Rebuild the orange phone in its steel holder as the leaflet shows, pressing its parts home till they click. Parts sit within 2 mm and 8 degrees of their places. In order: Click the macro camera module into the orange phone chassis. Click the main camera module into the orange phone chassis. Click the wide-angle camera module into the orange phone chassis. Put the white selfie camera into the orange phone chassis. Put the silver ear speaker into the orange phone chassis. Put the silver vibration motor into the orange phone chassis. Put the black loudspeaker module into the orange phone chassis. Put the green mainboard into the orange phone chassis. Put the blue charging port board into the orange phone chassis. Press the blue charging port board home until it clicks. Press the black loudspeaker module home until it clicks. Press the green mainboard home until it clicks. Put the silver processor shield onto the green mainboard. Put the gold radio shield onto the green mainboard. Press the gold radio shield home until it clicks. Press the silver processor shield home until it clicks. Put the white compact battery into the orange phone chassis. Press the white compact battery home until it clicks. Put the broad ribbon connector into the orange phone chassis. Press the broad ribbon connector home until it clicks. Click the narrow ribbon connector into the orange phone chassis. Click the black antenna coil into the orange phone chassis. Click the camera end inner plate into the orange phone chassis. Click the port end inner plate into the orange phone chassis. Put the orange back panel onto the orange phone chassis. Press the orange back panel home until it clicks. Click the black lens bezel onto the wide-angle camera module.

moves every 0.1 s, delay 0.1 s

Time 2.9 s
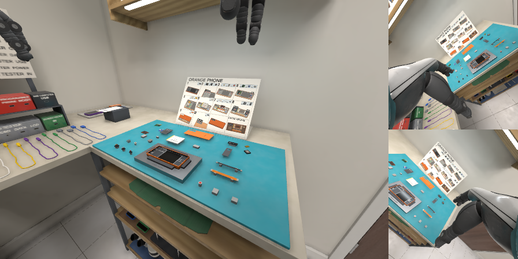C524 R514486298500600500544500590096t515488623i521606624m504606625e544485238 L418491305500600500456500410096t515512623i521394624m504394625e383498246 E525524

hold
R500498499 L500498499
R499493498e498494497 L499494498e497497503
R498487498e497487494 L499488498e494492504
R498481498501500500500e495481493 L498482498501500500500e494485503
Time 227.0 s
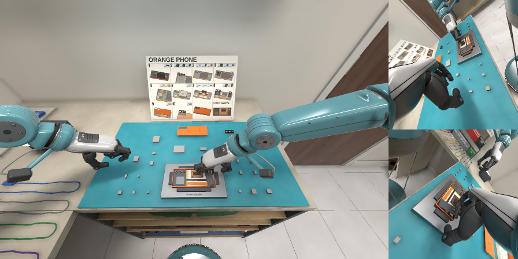C546 R516607305502600506400502500035t515513610i515581612m506543574e601525290 L439592304500600500409500457014t517473606i518433608m506457574e366535246 E500546

R502500500
R502500500
R502500500
R502500501
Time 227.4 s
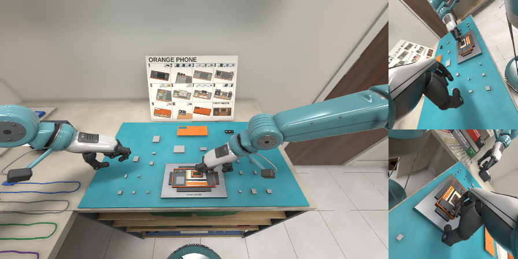C546 R517607305502600506400502500035t515513610i515581612m506543574e602525290 L439592304500600500409500457014t517473606i518433608m506457574e366535246 E500546

R502500501
R503500500
hold
R501500500
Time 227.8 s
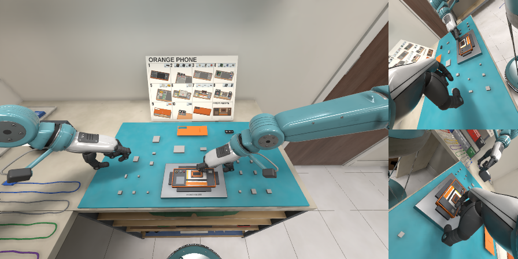C546 R518607305502600506400502500035t515513610i515581612m506543574e603525289 L439592304500600500409500457014t517473606i518433608m506457574e366535246 E500546

hold
hold
R499499499
R497498496
R497498491
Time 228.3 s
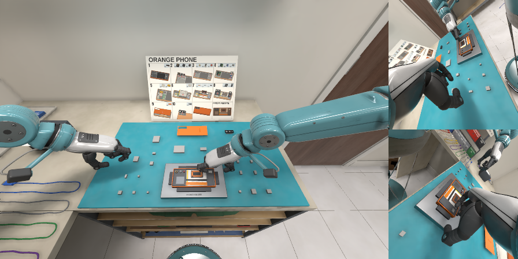C546 R518607304502600506400502500035t515513610i515581612m506543574e603525289 L439592304500600500409500457014t517473606i518433608m506457574e366535246 E500546

R499499486501499500500
R500500483e506507497
R500500483
R501501486500500501500
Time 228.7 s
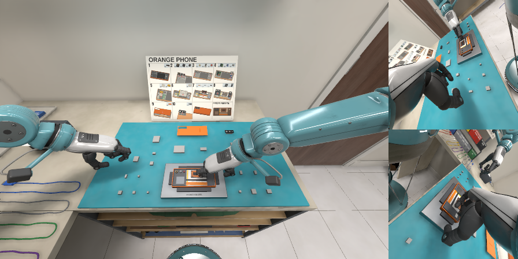C546 R518606300502600507400502499035t515513610i515581612m506543574e604525288 L439592304500600500409500457014t517473606i518433608m506457574e366535246 E500546

R501501490
hold
R501501498
hold
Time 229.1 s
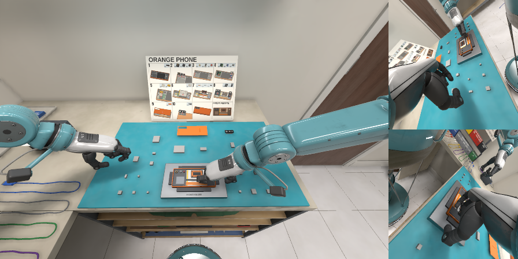C546 R518607295501600507400501499035t515513610i515581612m506543574e606527287 L439592304500600500409500457014t517473606i518433608m506457574e366535246 E500546

R501500500
R501500500
R501500500
hold
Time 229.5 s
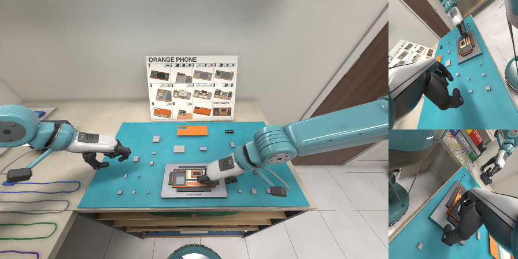C546 R518607295501600507400501499035t515513610i515581612m506543574e606527287 L439592304500600500409500457014t517473606i518433608m506457574e366535246 E500546

hold
R499499500
R498498500
R498498500
hold
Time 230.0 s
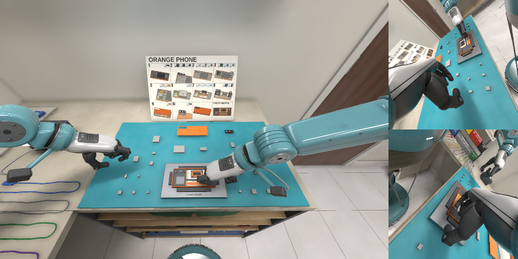C546 R518606295501600507400501499035t515513610i515581612m506543574e606527287 L439592304500600500409500457014t517473606i518433608m506457574e366535246 E500546

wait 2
R500501500
R500502500
R501502500
R501502500
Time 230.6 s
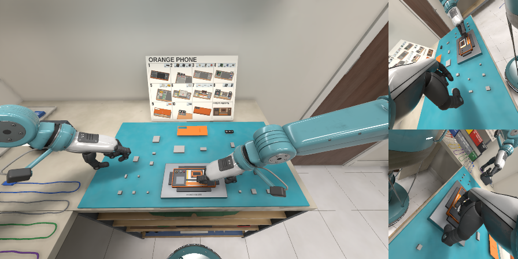C546 R518607295501600507400501499035t515513610i515581612m506543574e606527287 L439592304500600500409500457014t517473606i518433608m506457574e366535246 E500546

hold
hold
R501500500
R502500500
Ri500499499
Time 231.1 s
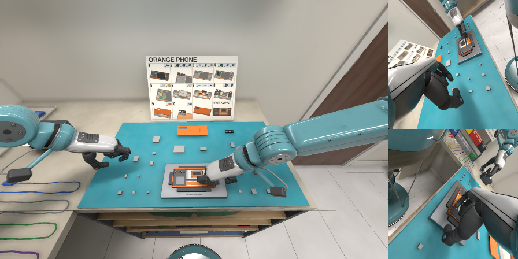C546 R518607295501600507400501499035t515513610i515581612m506543574e606528287 L439592304500600500409500457014t517473606i518433608m506457574e366535246 E500546

hold
hold
hold
hold
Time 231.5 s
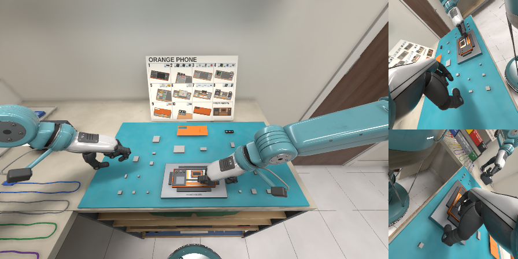C546 R519607295501600507400501499034t515513610i515580611m506543574e607528287 L439592304500600500409500457014t517473606i518433608m506457574e366535246 E500546

hold
R499499500
R498497500
R498496500
R499497500
R500498500500501499500t501503497i501497497
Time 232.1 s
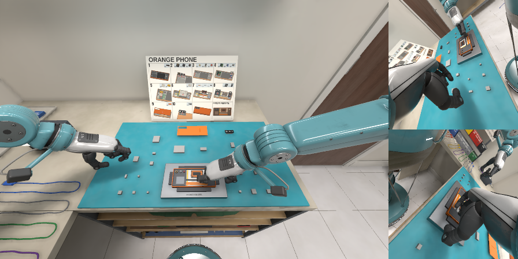C546 R518606295501600507400501499034t515513610i515580611m506543574e606527287 L439592304500600500409500457014t517473606i518433608m506457574e366535246 E500546

R500499501499504500500t501505497i501495497
R498499503499508500500t501505497
R498500503499510500500t501505498i501496499
R497500503499510500500t501505499i501495500
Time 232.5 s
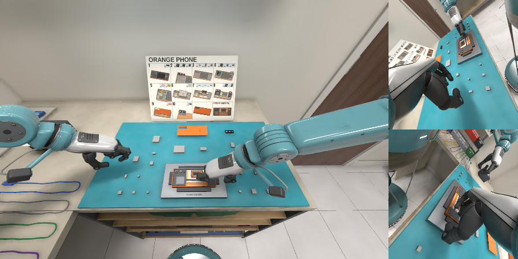C546 R517605296502600506400502509026t516518607i516575608m506543574e606528287 L439592304500600500409500457014t517473606i518433608m506457574e366535246 E500546

R498500503499510501500t501505500i501495500
R498500503499510501500i500495500
R498500503499510500500t500502500i500495500
R498500503499510500500i500495500
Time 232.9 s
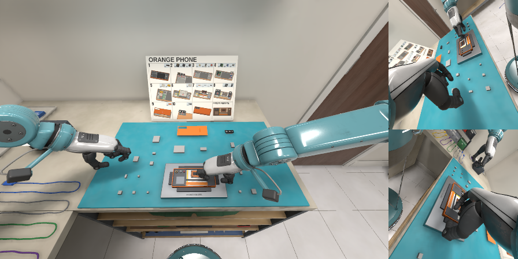C546 R517605297502600504402501522019t517522607i517570608m506543574e607531287 L439592304500600500409500457014t517473606i518433608m506457574e366535246 E500546

R497500503500510501500t500502500i501495500
R498500503500510501500t500503500i500495500
R498500503499510500500t501504500i501495500
R498500503499510500500t501504500i501495500
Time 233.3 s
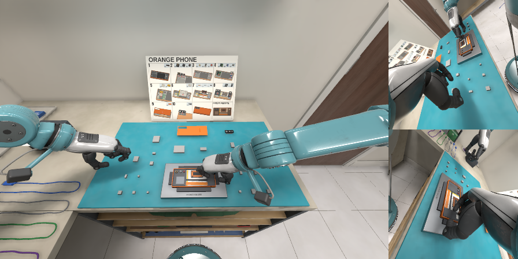C546 R516605298502600502407501538013t517525606i518563608m506543574e606535288 L439592304500600500409500457014t517473606i518433608m506457574e366535246 E500546

R497500503499510501500t501504500i501495500
R498500503499510501500t500504500i500495500
R498501503500510501500t500504500i500495500
R498501503500510501500t500504500i500495500
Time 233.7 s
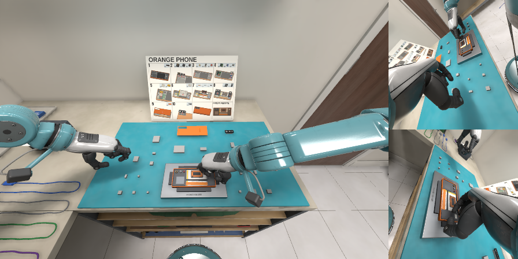C546 R515605299501600501414501551005t518530607i518558608m506543574e606538288 L439592304500600500409500457014t517473606i518433608m506457574e366535246 E500546

R498502501499510501500t500504500i501495500
R499503501499510500500t500504500i501495500e496504503
R500504500500509500500t500504500
R500504500500509501500t500504500
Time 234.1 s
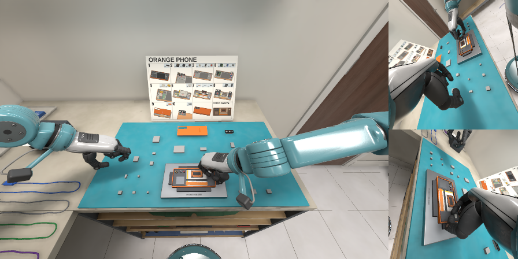C546 R514606300501600500421501562000t518534607i519553608m506543574e605540289 L439592304500600500409500457014t517473606i518433608m506457574e366535246 E500546

R500505500500506501500t500504500
R500506500t500504500
R500506500t500505500
R501508500
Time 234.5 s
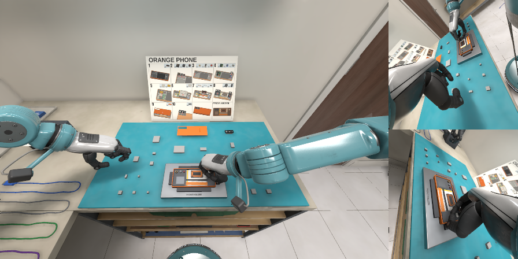C546 R514608300499600500426499567000t517538607i520551608m506543574e604543290 L439592304500600500409500457014t517473606i518433608m506457574e366535246 E500546

R501510500t500504500
R501512500499500499500t501503498i500497498
Rt502510494i502490494m500500497
R501510500t502513491i502487492m500500498
